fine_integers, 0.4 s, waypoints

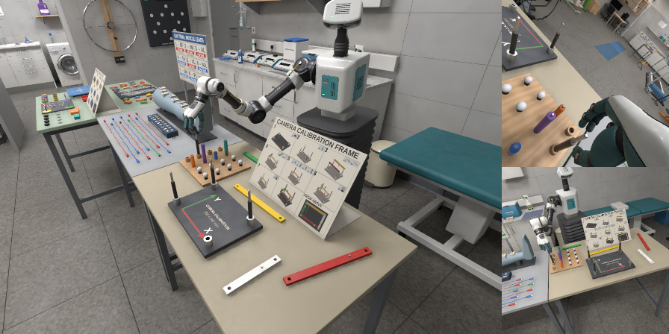R 603 -386 955, 3 0 -100, 99 10 3, 30, tips 15 25 124, 23 69 125, 6 71 125, -10 40 66, -21 39 59. Base. Camera 1256 648 1466, -60 -62 -52, -70 71 -4
60341,-38613,95472,20957,23084,327,2977,1533,2510,12387,2335,6914,12531,599,7059,12464,-996,4016,6582,-2140,3906,5935,0,0,0

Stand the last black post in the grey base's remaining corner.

60309,-38628,90962,20959,23078,331,2085,1525,3406,12254,2337,6405,12413,598,6621,12443,-993,4013,6388,-2108,3902,5789,-5,2,-5
